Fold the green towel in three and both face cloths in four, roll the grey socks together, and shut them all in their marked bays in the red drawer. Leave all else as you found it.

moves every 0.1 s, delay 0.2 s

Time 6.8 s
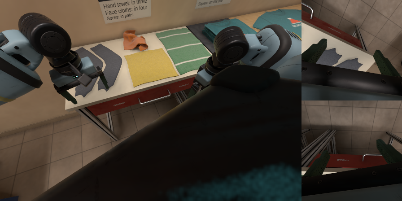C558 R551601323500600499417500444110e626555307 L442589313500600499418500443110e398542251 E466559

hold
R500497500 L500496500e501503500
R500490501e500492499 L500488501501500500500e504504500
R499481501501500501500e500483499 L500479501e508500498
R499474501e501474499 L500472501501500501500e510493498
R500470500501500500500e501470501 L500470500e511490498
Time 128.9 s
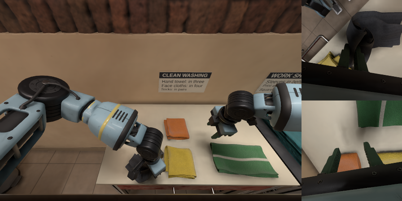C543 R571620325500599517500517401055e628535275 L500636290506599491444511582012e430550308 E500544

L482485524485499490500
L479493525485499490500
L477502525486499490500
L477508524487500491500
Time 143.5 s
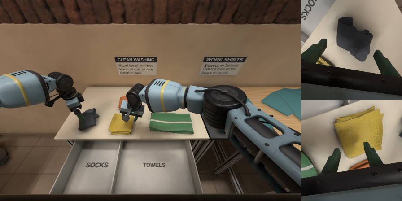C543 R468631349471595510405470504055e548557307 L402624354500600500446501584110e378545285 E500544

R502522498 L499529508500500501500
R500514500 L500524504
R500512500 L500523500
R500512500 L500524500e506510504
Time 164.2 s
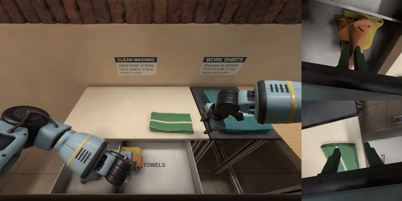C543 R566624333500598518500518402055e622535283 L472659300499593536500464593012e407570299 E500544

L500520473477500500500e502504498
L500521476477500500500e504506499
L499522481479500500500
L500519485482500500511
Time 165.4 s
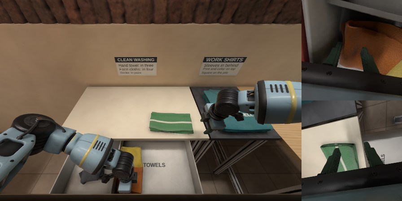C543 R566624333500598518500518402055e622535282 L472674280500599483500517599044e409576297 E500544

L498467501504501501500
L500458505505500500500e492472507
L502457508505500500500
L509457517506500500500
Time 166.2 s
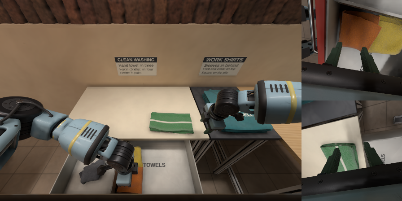C543 R566624333500598518500518402055e622535283 L477647289500600497501503600044e409558303 E500544

R492504502501501500500 L526472544507501500503e523477509
R486507503501502500500 L526481549507502500500
R479509504501503500500 L527490551507503500503
R474512506501503500500 L527498553506503500500
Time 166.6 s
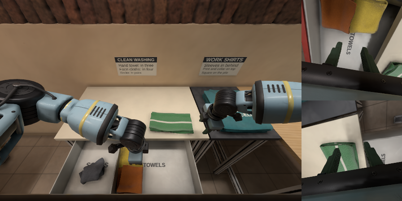C543 R565625334500598518499518402055e621535284 L486634305500600506501494600047e415550306 E500544

R471513507501504500500 L526503554506503499504
R470514507501504500500e473507521 L526506554506504499500e530506502
R472513506502503500500e474506518 L524506549506504499500e531506501
R482508503501502500500 L515504531
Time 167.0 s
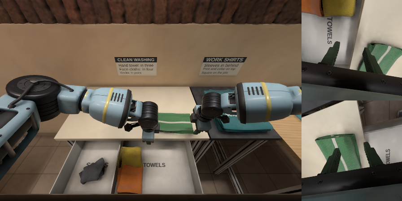C543 R552630336501598519494520402055e609539294 L499633330501599516506484599054e430551308 E500544

L505502511502501500500
hold
hold
L500501500
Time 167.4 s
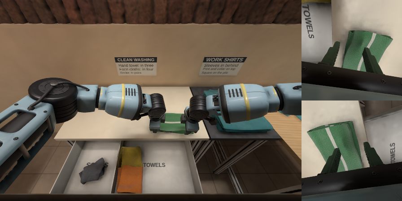C543 R546634338502598520491521403055e605541297 L504634341501598520509480598054e435552308 E500544

R500500501
hold
L501501500
hold
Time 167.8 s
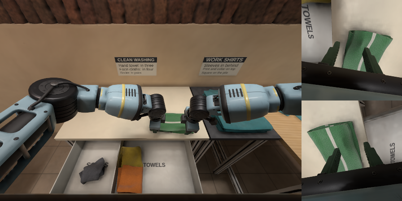C543 R546633338502598521491521403055e605541297 L504634341501598520509480597054e435552308 E500544

hold
hold
R501514504 L499511507
R501527508 L500522514500499499500
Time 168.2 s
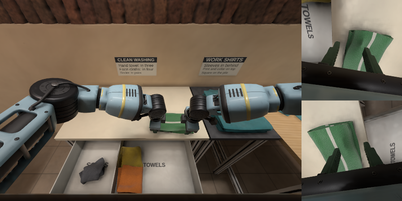C543 R546633338502598521491521403055e605540297 L504635341501598520509480597054e436552308 E500544

R501530507 L500527511
R500523504501500500486 L501522505501500499486
R500514503 L501514503501500500500
R501506504500500500472 L500506505500500500480
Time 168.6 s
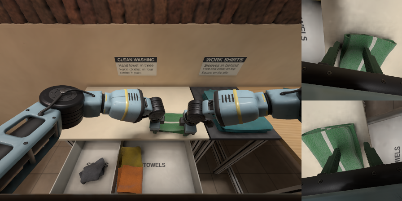C543 R546643340502598520491521403055e603546298 L504643345502598520508480598054e438558307 E500544

R501505507 L500505508500500500500
R502506510501500500460 L501504508500500500490
R501505511502500500467 L501505508500500500490
R501504510501500500490 L500505507499500500491
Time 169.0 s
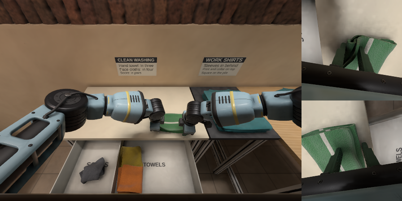C543 R547645342502598520492520402038e602549299 L505645348502598521508479597021e440560307 E500544

R501505507500500500491 L500506508500500500491
R501506507500500500491 L500507508500500500491
R501506504499500500492 L499507505499500501493
R501506501499500500494 L499507503499500501494
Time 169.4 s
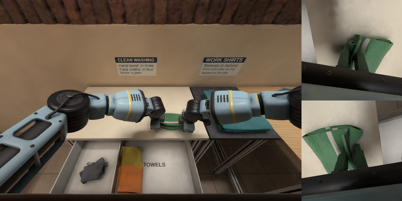C543 R547646347502597522491522403012e600549300 L505645351502598522508478597013e441561307 E500544

R501506501499500500494 L498507501499500500495
R501506500499500500495 L498507501499500500495
R501506500499500500495e498500502 L498507501499500500495
R501506500498500500495 L498507501
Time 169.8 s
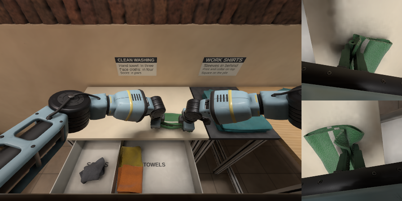C543 R547645347502597522491522403010e600549300 L505645352503598522508478597010e442561307 E500544

hold
hold
R501493505500498500500 L498493501500498501500e499491501
R501478509502495500500 L497479501501495501500e496482503
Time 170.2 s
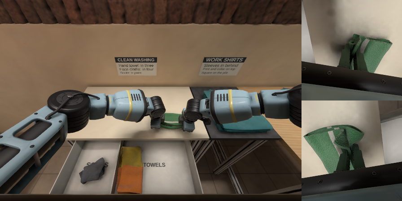C543 R547645346502598522491522403010e600548300 L505645351503598522508478597010e441561307 E500544

R500468511503495500500 L497469500503495500500e492477503
R498465506504495500500 L497465496504495500500e489476503
R494462497504496500500 L493462490504496500500e484473502
R490463487504498499500 L489464484503498500500e479473501
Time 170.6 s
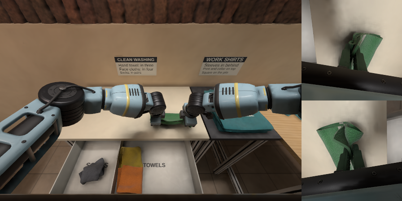C543 R547635349500597525497525403009e602544298 L504635351501597525503475597009e439555307 E500544

R488470476504499499500 L487471474503499500500
R488485463503500499500 L486485463503499500500
R491500456 L489499456
R493510453 L492509453
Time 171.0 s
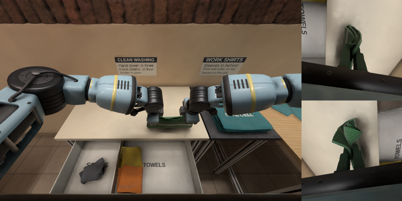C543 R543622342500595530500530405009e605535296 L500622342501595530500470595009e431544308 E500544

R495517451e503508500 L493517451e497505500
R495516455e500509501 L494516455500500501500
R497510472e499507501 L496509472
R499503490 L498503490
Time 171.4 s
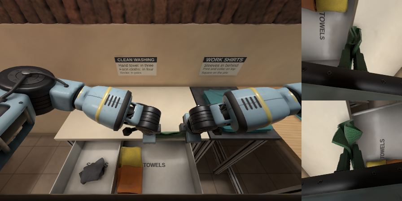C543 R539625321500595531499531405009e607536295 L497625321501595531500469595009e425543308 E500544

hold
R500501501
hold
hold
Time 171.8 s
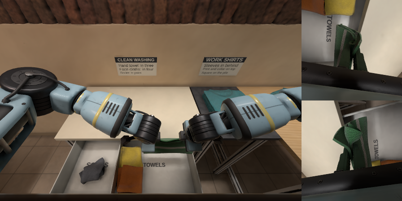C543 R539627317500595531499531405009e607538295 L496627317500595531500469595009e426544308 E500544

hold
hold
hold
hold
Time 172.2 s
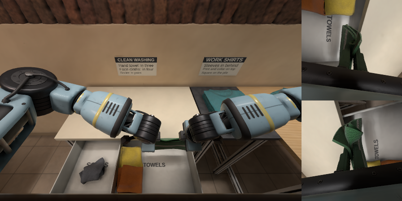C543 R539627317500595531499531405009e607538295 L496627317500595531500469595009e426544308 E500544

hold
hold
hold
hold
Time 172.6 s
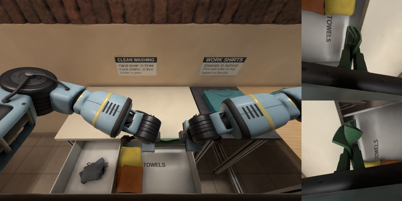C543 R539627317500595531499531405009e607538296 L496627317500595531500469595009e426544308 E500544

hold
hold
R501520500500499500500 L500520499499500500500
R501540499499499500500 L500540498498500500500
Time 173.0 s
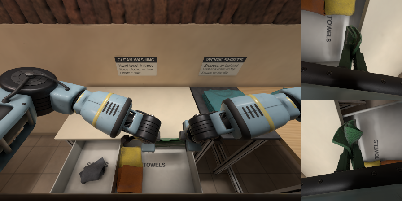C543 R539627317500595531499531405009e607538296 L496627317500595531500469595009e426544308 E500544

R500549499498500500500 L500549498498499500500
R500546499498500500500 L500546499498499500500
R500545496498500500500e495536499 L500546495498500500500
R501544492498499500500e496536497 L500544491498500500500
